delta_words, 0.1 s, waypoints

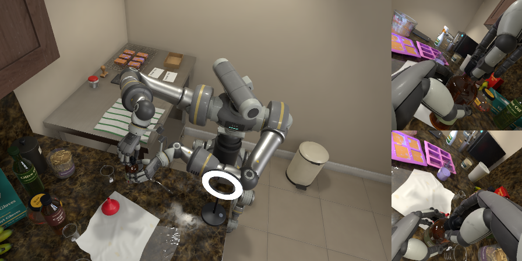R -165 756 615, 0 100 0, -53 0 -84, 21, tips 13 21 104, 18 55 106, 3 54 105, -10 48 102, -23 49 92. L -174 812 615, -98 21 -4, -3 4 100, 41, tips 13 -10 104, 17 -63 105, 3 -65 105, -11 -65 102, -23 -60 92. Camera 969, 7 68 73, 100 -10 0

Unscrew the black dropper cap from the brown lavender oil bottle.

R up 2 away 4 ccw 48 close 15t500524492i499483494m501492497r500501500l500500500 L right 0 tipaway 0 close 14t502452480i500524493m501515496r500505499l500502500
